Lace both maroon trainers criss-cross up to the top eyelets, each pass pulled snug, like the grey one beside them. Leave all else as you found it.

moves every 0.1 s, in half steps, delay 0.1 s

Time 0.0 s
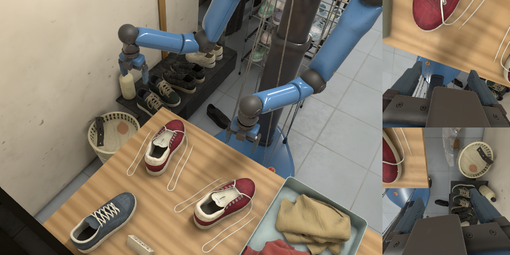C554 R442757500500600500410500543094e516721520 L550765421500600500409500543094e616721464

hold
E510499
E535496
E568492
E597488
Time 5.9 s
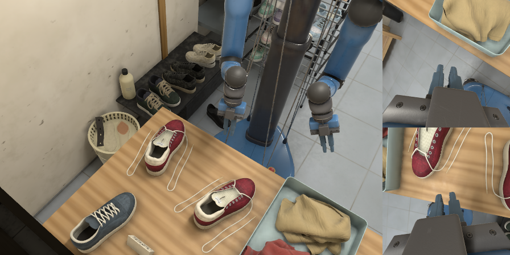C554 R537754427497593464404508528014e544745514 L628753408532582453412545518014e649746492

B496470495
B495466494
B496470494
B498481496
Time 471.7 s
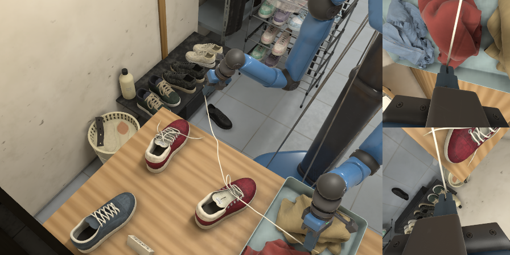C554 R511759482456590507415461464003e599750494 L598758318489588454576537553002e656747390

R415484470503476507500 L563480426497502505500
R434484478501482505500 L552484441498502503500
R449484488502486504500 L540490457501502503500
R462486493503490502500 L530498467501500503500
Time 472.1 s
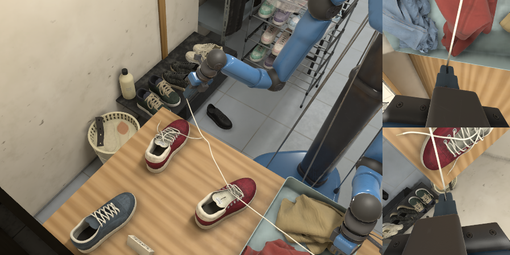C554 R495756476453588501423459451003e589748492 L610754304485587454576540551002e658746385

R470488496502494501500 L523500474
R482492499499496502500 L514500485
R496496500
hold
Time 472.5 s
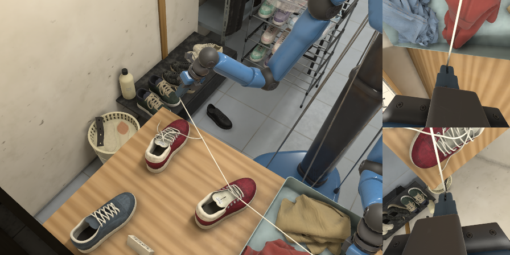C554 R488754475452588499427459446003e583746491 L615754298484587454575541552002e660746382

hold
hold
hold
hold
hold
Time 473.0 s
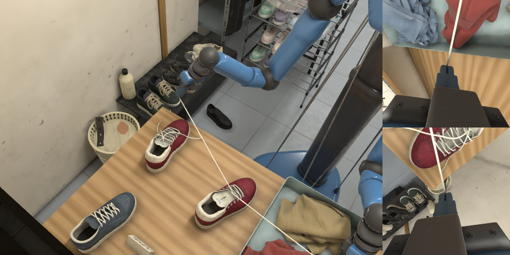C554 R489754475451587499427459446003e583746491 L615754298484587454575541552002e660746383

hold
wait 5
R519492493493510500500 L499492521504492509500
R544484482481520500500 L497484543506480518500
R573474469468532499500 L494476571511470528500
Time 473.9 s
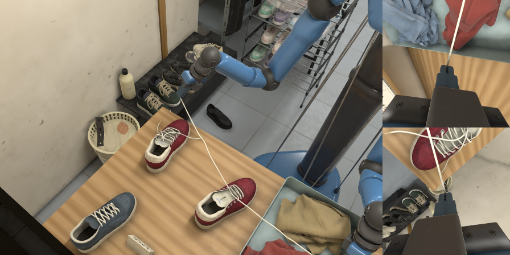C554 R491753473451587498424456452003e584746491 L614753301482587455571544556002e660746383

R591468457455544496500 L491470593515460537500
R598468442450550491500 L482470606520454540500
R596474430447552487500 L469474610526450542500
R587484415449554483500 L453482605531448542500
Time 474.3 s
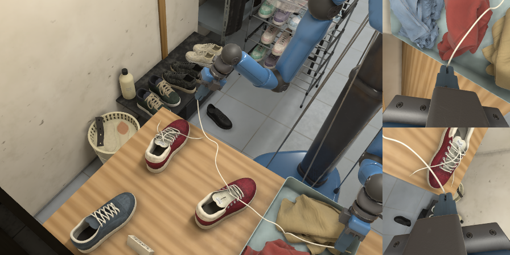C554 R513746461452586484413451503003e596750491 L610746325470586458530550581002e664749395

R574492405452554478500 L441490597534450540500
R564500398453554474500 L432496592537450536500
R558504397455554470500 L426502588539450533500
R552512403461556467500 L428512585542450528500
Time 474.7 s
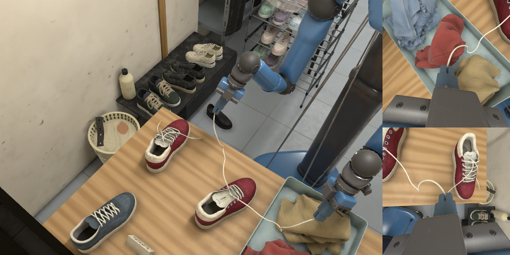C554 R527745442457586474416472547003e600750489 L598745343462586466489532594002e664750399

R548520412465558465500 L435522584547450524500
R542530427469564462500 L451540580555450517500
R536538440473570460500 L469562577562450510500
R530546455480574460500 L495582567566454503500
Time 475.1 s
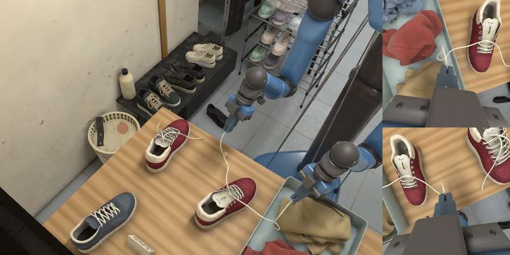C554 R537750425467589470445508583003e600749485 L586752360459590484451493587002e662750402

R522554467486576461500 L514596558568458497500
R514556473490578466500 L526596546564462494500
R508556472492580471500 L527584537555466494500
R498554464494580480500 L521560527541474494500
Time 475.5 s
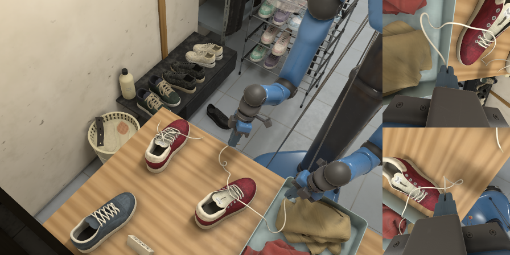C554 R541762417476595478504524597002e600749482 L589772372461591516427460555002e670751405

R489550456496580491500 L513538517526484495500
R479544445496576502500 L505518508513492498500
R473540437494574513500 L502506501
R469536432490568520500
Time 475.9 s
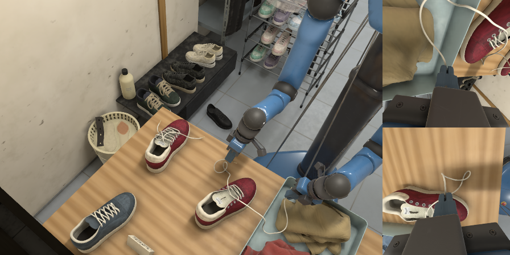C554 R538773407471595490559526577002e598747475 L592779375461588527421453539002e673752408

R466530433487558525500
R472522446488542523500
R482516464491528518500
R490508482494514510500
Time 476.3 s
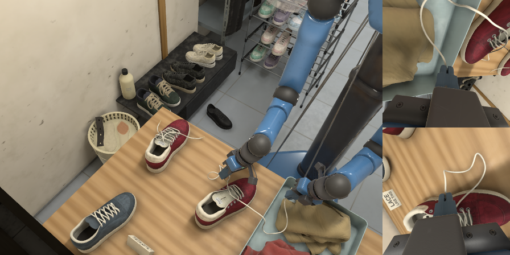C554 R531780393452588499578543545002e596742463 L592779375461588527421453539002e674752408

hold
hold
hold
hold
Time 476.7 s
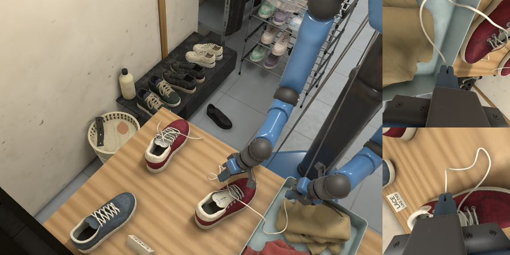C554 R530780392451587498578545543002e596742463 L592779375461588527421453540002e673752408

R500498500510508506500
R502496501521518512500
R503494502523520516500
R503496502523520516500
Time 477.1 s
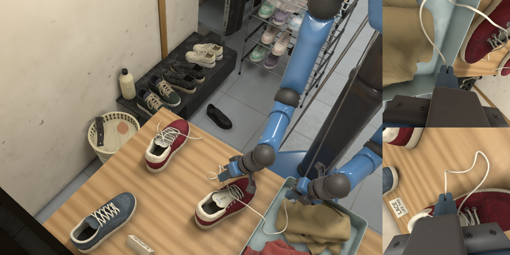C554 R531780393446583511579546541002e596740459 L592779375461588527421453540002e673752408

R504496500523520516500
R503496499523520516500
R503496499524520515500
R503496499522518513500
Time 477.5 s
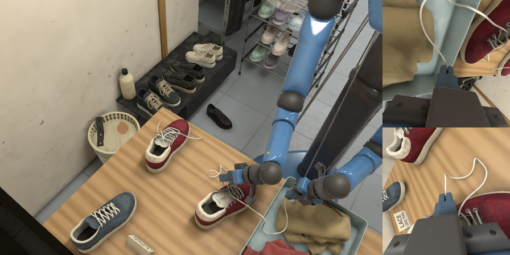C554 R531779393439570537579549537002e595732446 L592779375461588527421453540002e673752408

R502500497511510509500
R502504497
R500506496500500500500
R500504496
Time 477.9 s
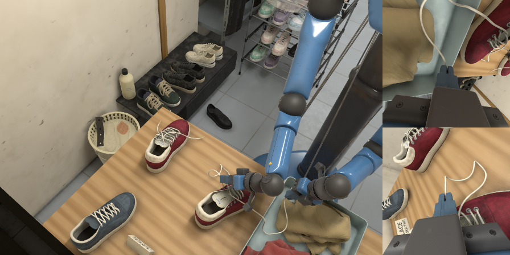C554 R532779392438566543579550536002e594728441 L592779375461588527421453540002e673752408

R501504494
R502504492498498499500
R501506491491494495500
R501506491486492492500
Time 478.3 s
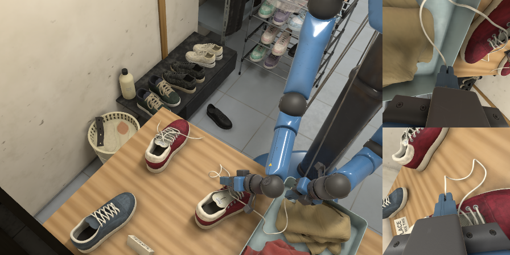C554 R532780390438567542579550536003e594727440 L592779375461588527421453540002e673752408

R501504494488494493500
R502504492
R503504490
R503504490498498499500
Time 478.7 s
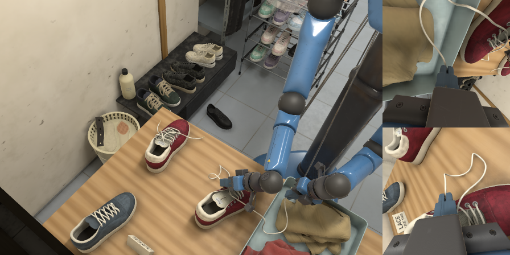C554 R532782389440572535580549536002e595729442 L592779375461588526421453540002e673752408

R500504493487492494500
R498504499477488488500
R498502503482492491500
R498502503495496497500
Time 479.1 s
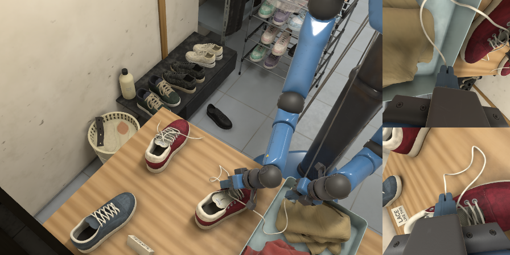C554 R532783388442578524580548535002e595733447 L592779375461588527421453540002e673752408

hold
R499500497500500500500
hold
R500500500
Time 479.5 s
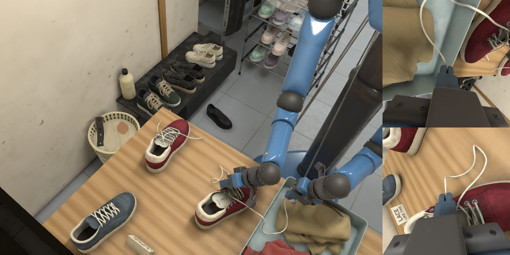C554 R532783388442579523580548535002e595734449 L592779375461588527421453540002e673752408

hold
hold
hold
hold
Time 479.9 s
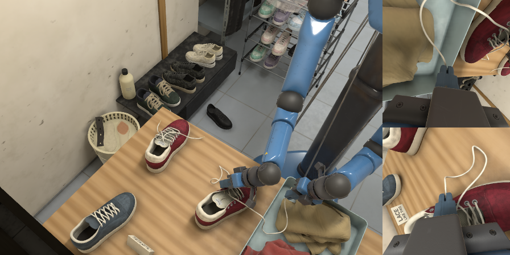C554 R532783388442579523580548535002e595734449 L592779375461588527421453540002e673752408

hold
hold
hold
hold
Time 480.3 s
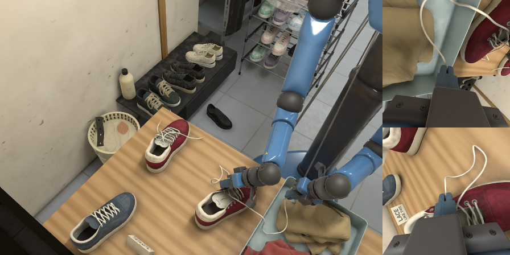C554 R532783388442579523580548535002e595734449 L592779375461588527421453540002e673752408

hold
hold
hold
hold
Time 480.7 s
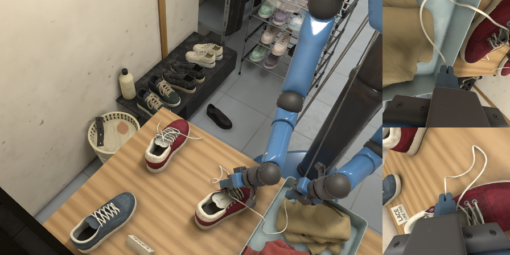C554 R532783388442579523580548535002e595734449 L592779375461588527421453540002e673752408

hold
hold
hold
hold
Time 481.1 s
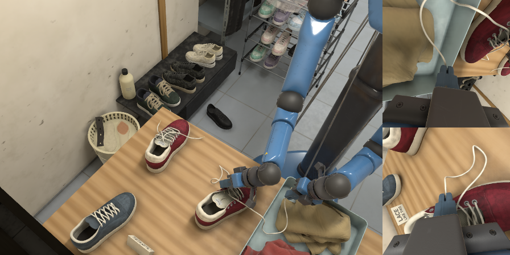C554 R532783388442579523580548535002e595734449 L592779375461588527421453540002e673752408

hold
hold
hold
hold
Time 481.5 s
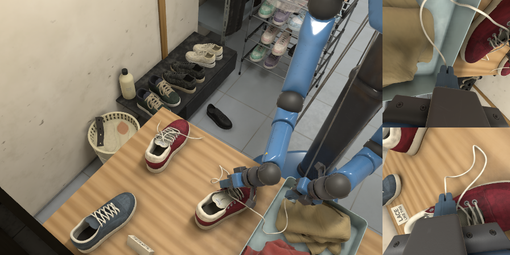C554 R532783388442579523580548535002e595734449 L592779375461588527421453540002e673752408

hold
R500502500500500500511
R500500500
hold
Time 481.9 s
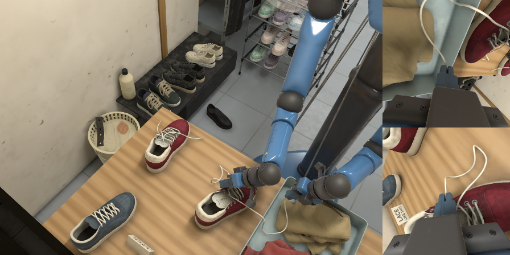C554 R532783388442579523580548535002e595734449 L592779375461588527421453540002e673752408

hold
hold
hold
R504496500
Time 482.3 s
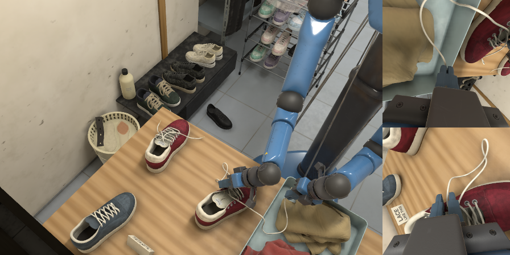C554 R532783388442579523580548535013e595734449 L592779375461588527421453540002e673752408

R515482498502498497500
R524468503502492489500
R525466529502476473500
R520472559504460458500
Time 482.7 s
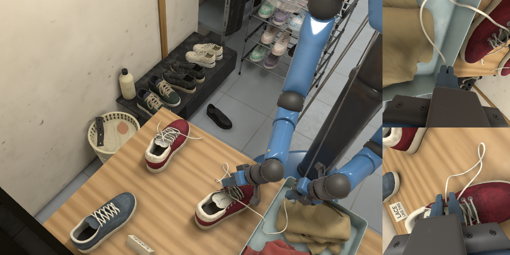C554 R536778388446582521581543540013e596735450 L592779375461588527421453539002e673752408

R520474575502446454500
R520472582495434457500
R521476581490426463500 L489492495495490492500
R524484576485424470500 L473480486490476482500
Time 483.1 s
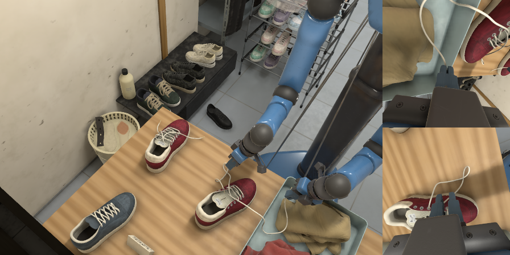C554 R541772407473596497561519577013e597745470 L591778375462589524419455538002e673752407

R527496570481422477500 L456468476482458475500
R532508566476422481500 L441462469476440474500
R537522558472426485500 L429472471475428480500
R542536551466434486500 L425488478476424490500
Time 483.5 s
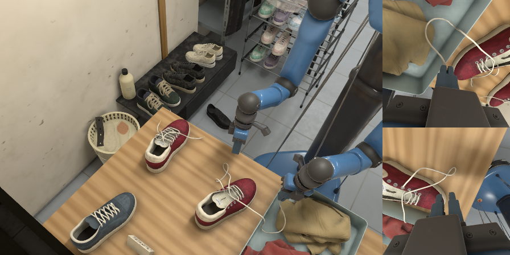C554 R547772420494596474518527595013e601749484 L581772370473596500404474511002e663750403

R537534539470450489500 L423506481479424499500
R527522525475468494500 L423520484480426506500
R513514513487484499500 L422528486480432514500
R505506503496494500500 L421532487480438518500
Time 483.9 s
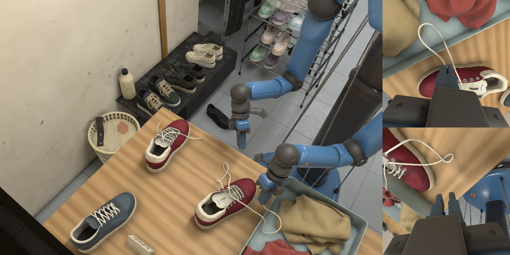C554 R554779427512588455489547588013e610752496 L561775365482593469415469457002e645746402

L434530490481452519500
L455522494485468517500
L476514497492482509500
hold
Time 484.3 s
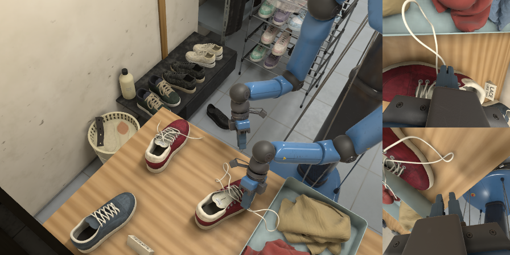C554 R554779427512588455488547588013e611752496 L551780364483587455433456441002e639743404

hold
hold
hold
hold
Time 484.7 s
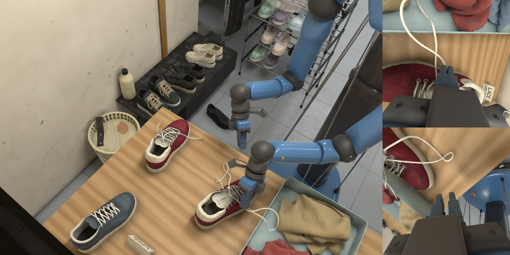C554 R554779427512588455488547588013e610752496 L550780364483587454434455440002e638743404

hold
hold
hold
hold
hold
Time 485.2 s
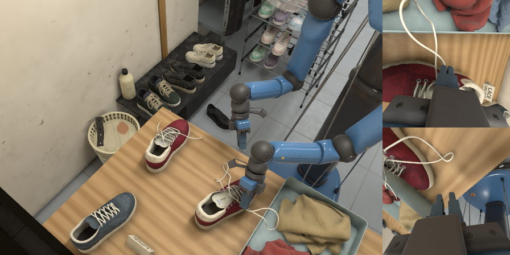C554 R554779427512588455488547588013e610752496 L550780364483587454434455440002e638743404

L500498500491494492500
L502498501482486484500
L501496503478484482500
L501496503478486482500
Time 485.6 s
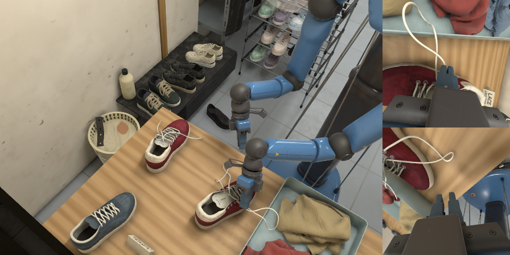C554 R554779427512588455488547588013e610752496 L551780364493584446434455440002e634741405

L501496503479486480500
L501496503481486481500
L499500502487490490500
L496504502
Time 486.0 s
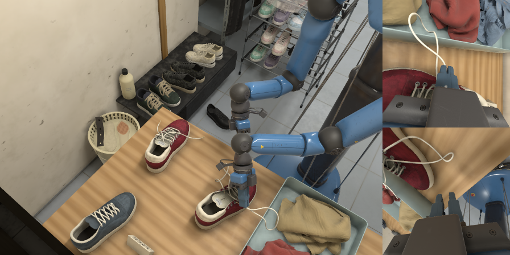C554 R554779427512588455488547588013e610752496 L550779364510574434435455439002e624735408

L495506501
L495504501
L495504504
L494504506
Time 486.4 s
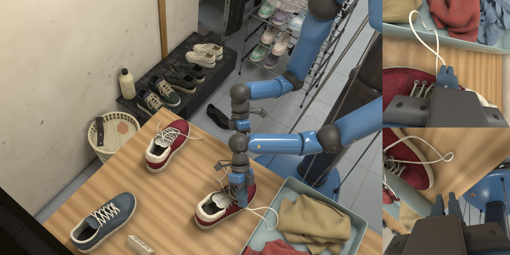C554 R554779427512588455488547588013e610752496 L549781365510574434435455439002e623734408

L493504503506506506500
L492506502511508509500
L495506501509506508500
L493504503506504506500
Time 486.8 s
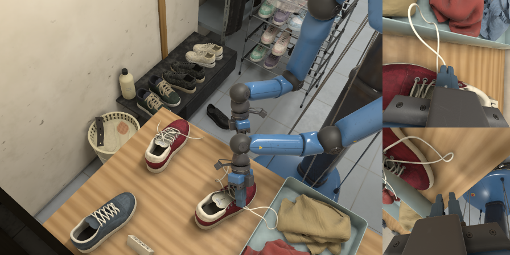C554 R554779427512588455488547588013e610752496 L548782366505577437434455440002e624735408

L494504506
L494506506503502502500
L495506501511506509500
L497506498518512516500
